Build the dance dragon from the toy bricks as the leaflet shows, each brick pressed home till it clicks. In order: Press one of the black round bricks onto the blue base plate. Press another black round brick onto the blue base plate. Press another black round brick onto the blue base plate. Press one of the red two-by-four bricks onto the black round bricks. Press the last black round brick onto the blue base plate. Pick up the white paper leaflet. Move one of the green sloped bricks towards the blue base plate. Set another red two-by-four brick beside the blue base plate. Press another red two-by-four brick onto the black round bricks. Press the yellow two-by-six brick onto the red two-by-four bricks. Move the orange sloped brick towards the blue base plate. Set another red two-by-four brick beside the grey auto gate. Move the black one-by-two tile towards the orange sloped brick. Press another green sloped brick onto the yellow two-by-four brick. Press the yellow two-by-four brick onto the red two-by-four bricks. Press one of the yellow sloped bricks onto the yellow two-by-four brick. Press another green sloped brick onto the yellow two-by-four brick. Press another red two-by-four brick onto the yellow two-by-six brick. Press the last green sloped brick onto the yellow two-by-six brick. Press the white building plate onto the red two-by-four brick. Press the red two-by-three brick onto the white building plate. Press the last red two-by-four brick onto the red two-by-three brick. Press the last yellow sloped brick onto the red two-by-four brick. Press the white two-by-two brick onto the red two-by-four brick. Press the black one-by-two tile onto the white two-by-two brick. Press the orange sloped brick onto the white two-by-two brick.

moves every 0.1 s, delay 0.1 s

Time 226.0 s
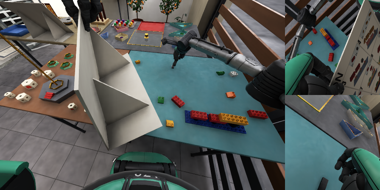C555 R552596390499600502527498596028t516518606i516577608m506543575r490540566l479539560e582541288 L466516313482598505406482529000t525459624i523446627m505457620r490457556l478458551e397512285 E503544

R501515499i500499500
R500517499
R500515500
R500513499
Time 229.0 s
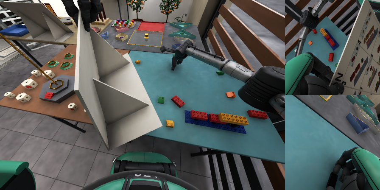C555 R552606390500600501526499597015t517525607i517567608m506543571r490540563l479539557e580545288 L466516313482598505406482529000t525459624i523446627m505457620r490457556l478458551e397512285 E503544

R499479499m500500497l500501498e506489501
R507472494500502500500t500507497i501491496m500500497r500500497l500500498e515486497
R520472485500505500500t500508497m500500497l500500498e528487488
R532476476500507500500i502490495m500500497r499501498l500501498e537490481
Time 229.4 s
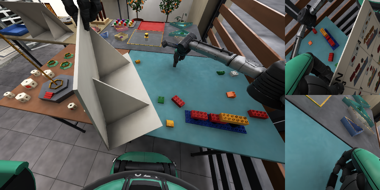C555 R555596387500600501529499596015t517525607i517567608m506543567r491540560l479540554e587540286 L466516313483598505406482529000t525459624i523446627m505457620r490457556l478458551e397512285 E503544

R540482469500509500500t501509496r499501498l500501498e540492476
R543486467500510500500i502489495m500501498e539493472
R543487467499510501500m500501498r500501498l500501498e536493470
R543489467499509501500e533492470
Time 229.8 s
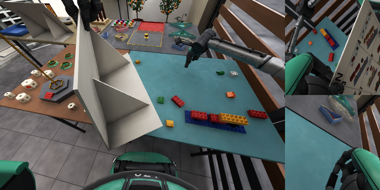C555 R572590374500600502541498591016t518525607i517566608m506544564r490541557l478541552e603537275 L466516313483598505406482529000t525459624i523446627m505457620r490457556l478458551e397512285 E503544

R544489466499510500500
R544489466499510500500t499510496m500501499r500501499
R544489466499510500500
R544490466499510500500
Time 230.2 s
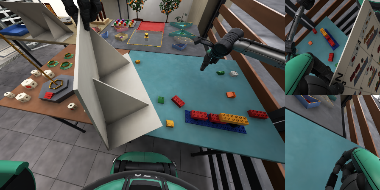C555 R589585360500600502553499585016t518525608i517566608m506545563r490542556l478542551e614534261 L466516313483598505406482529000t525459624i523446627m505457620r490457556l478458551e397512285 E503544

R543490467500510500500
R543489467500510500500
R544489466499510500500
R545490465499510500500
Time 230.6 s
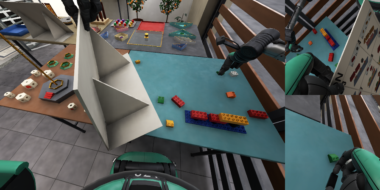C555 R607581346500600502565498576016t517525608i517566608m506545563r490542556l478542551e622531245 L466516313483598505406482529000t525459624i523446627m505457620r490457556l478458551e397512285 E503544

R545491465499511500500
R546494464500511500500
R547500464500511500500
R545513465499510500500
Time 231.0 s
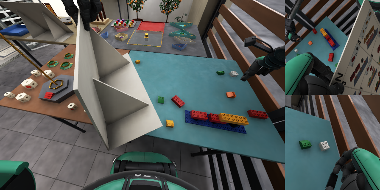C555 R626579331500600502576498565016t517525608i517566608m506545563r490542556l478542551e625528230 L466516313483598505406482529000t525459624i523446627m505457620r490457556l478458551e397512285 E503544

R541528468499509500500
R532541475500508500500
R521548483500505500500
R512546490500503499500
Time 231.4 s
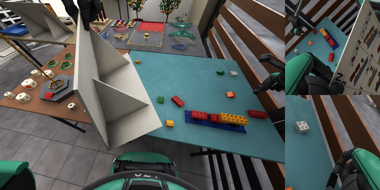C555 R640594320500600501583499556016t517525608i517566608m506545563r490542556l478542551e625527222 L466516313482598505406482529000t525459624i523446627m505457620r490457556l478458551e397512285 E503544

R505538495
R501524498
R500510500
R500502500
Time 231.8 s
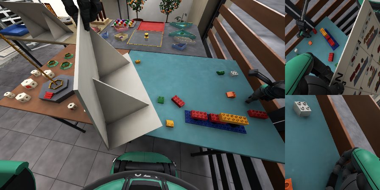C555 R641606319501600501583499555016t517525608i517566608m506545563r490542556l478542551e625529224 L466516313482598505406482529000t525459624i523446627m505457620r490457556l478458551e397512285 E503544

hold
hold
hold
R500499500t500507497i501492497
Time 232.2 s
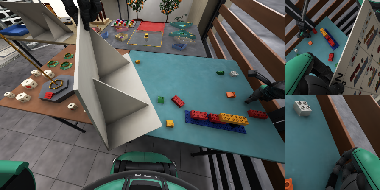C555 R641606319501600501583499555016t517525608i517566608m506545563r490542556l478542551e626529224 L466516313482598505406482529000t525459624i523446627m505457620r490457556l478458551e397512285 E503544

R500498500t500503499i500497499
Rt500499500i500501500
R500497500t500498500
Rt500497500i500502500
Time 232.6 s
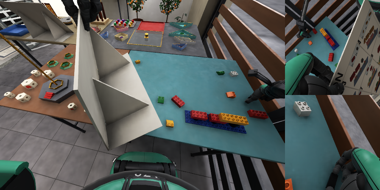C555 R641605319501600501583499555017t517524607i517567608m506545563r490542556l478542551e625529224 L466516313482598505406482529000t525459624i523446627m505457620r490457556l478458551e397512285 E503544

R500496499t499495500i499506500m500499503r500499502l500499502
R500488499t499491501i499511500m500500506r500499504l500499503
R499479502t499493501i499510501m500500506r500497505l501498506
R495476516500504501500i499506501m500500506r500499506l500499504
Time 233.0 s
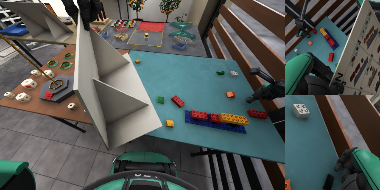C555 R641600319501600502583498555031t516515608i516577608m506545568r490541560l478540554e625528223 L466516313482598505406482529000t525459624i523446627m505457620r490457556l478458551e397512285 E503544

R491478531500509501500m500499505l500500503
R488481543500512500500m500499504r500501503l500500502e495509546
R487485547500513500500r500500502e490509553
R487484549500514499500r500500502
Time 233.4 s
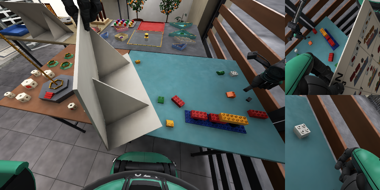C555 R637592335500600502591499542032t516514608i516579609m506544574r490540564l478540558e623531239 L466516313482598505406482529000t525459624i523446627m505457620r490457556l478458551e397512285 E503544

R486488546500514500500l500500501
R486487547500514499500
R486488547500513499500
R486491546500512499500l501499501
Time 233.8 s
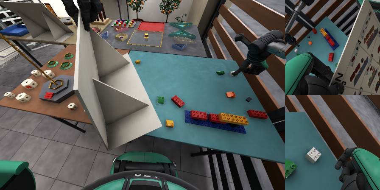C555 R632587355499600501597500523032t516514608i516579609m506544574r490540566l478540559e613534263 L466516313482598505406482529000t525459624i523446627m505457620r490457556l478458551e397512285 E503544

R488493542501512499500
R490498532501509499500
R493502522501506500500
R498503510
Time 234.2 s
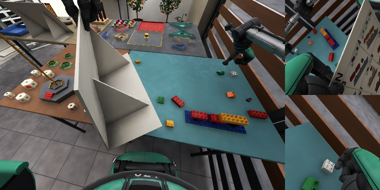C555 R628586369499600501600501510032t516514608i516579609m506544574r490540566l479539560e598535280 L466516313482598505406482529000t525459624i523446627m505457620r490457556l478458551e397512285 E503544

R500501503501501499500
hold
hold
hold
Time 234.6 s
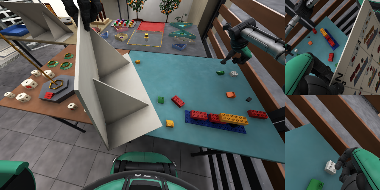C555 R628587370500600502600500509032t516514608i516579609m506544574r490540566l479539560e596535281 L466516313482598505406482529000t525459624i523446627m505457620r490457556l478458551e397512285 E503544

hold
Rt500500501i500501502m500500501
Rt501496507i501507509m500501512
Rt502487513i502517514m499509532
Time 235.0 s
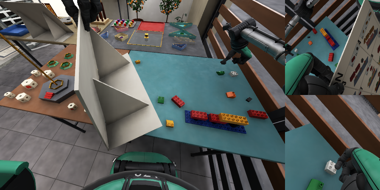C555 R628587370500600502600500509034t516513611i516582613m506543577r490540566l479539560e596535281 L466516313482598505406482529000t525459624i523446627m505457620r490457556l478458551e397512285 E503544

Rt500479513i506523511m499538546
Rt498480507i505514506m501559536
Rt499488502i506505502m501544518
Rt499496500i503502500m501524502
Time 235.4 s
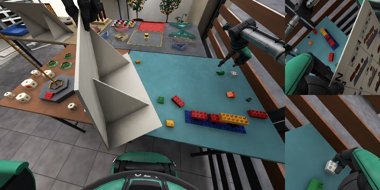C555 R628587370500600502600500509095t516490624i522604625m506596626r490540566l479539560e596535281 L466516313482598505406482529000t525459624i523446627m505457620r490457556l478458551e397512285 E503544

Rt499498499m500511499
hold
R500503500t500506501i500494501m500493500
R500509500t500512501i500488501m500488500
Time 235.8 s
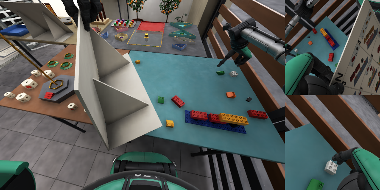C555 R628587370500600502600500509096t515490623i523603625m506604625r490540566l479539560e596535281 L466516313482598505406482529000t525459624i523446627m505457620r490457556l478458551e397512285 E503544

R499513499t500516501i500489500m500488500
R500512499500501500500t500513500i501493499m500489500e498501502
R500508500t500512500i501493499m500488500
R500503500t500513500i500489500m500488500
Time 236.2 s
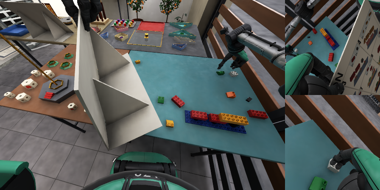C555 R627592370500600502600500508062t515510624i524588625m506585625r490540566l479539560e595536281 L466516313482598505406482529000t525459624i523446627m505457620r490457556l478458551e397512285 E503544

Rt500506500i500489500m500489500
Rt500504500i500490500m500495500
Rt500502500i500495500m500496500
Rt500503500i500496500
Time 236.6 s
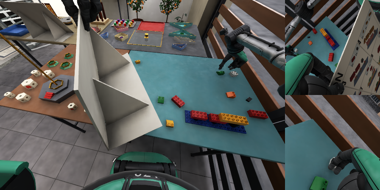C555 R627592370500600502600500508047t515515624i524577625m506577625r490540566l479539560e595536281 L466516313482598505406482529000t525459624i523446627m505457620r490457556l478458551e397512285 E503544

Rt500501500
R500501500i500499500
R500508500500499500500t500501500
R500515500
R500519500
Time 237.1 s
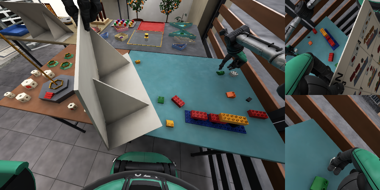C555 R627595370500600502600500509044t515517624i524575626m506576625r490540566l479539560e595538282 L466516313482598505406482529000t525459624i523446627m505457620r490457556l478458551e397512285 E503544

R500518500
R500514500
R500510500
hold
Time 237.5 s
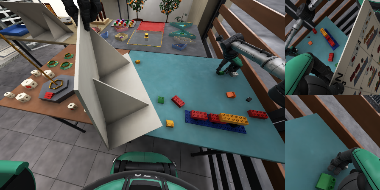C555 R627601370500600502600500509043t515518624i524575626m506576625r490540566l479539560e593540282 L466516313482598505406482529000t525459624i523446627m505457620r490457556l478458551e397512285 E503544

hold
hold
R500499499t500501500i500499500m500499500
Rt500505500i500495500m500495500
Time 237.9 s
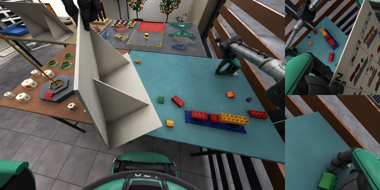C555 R627602370500600502600500509043t515518624i524575626m506575625r490540566l479539560e592541282 L466516313482598505406482529000t525459624i523446627m505457620r490457556l478458551e397512285 E503544

hold
Rt500505500i500495500m500495500
Rt500504500i500494500m500495500
Rt500504500i500494500m500495500
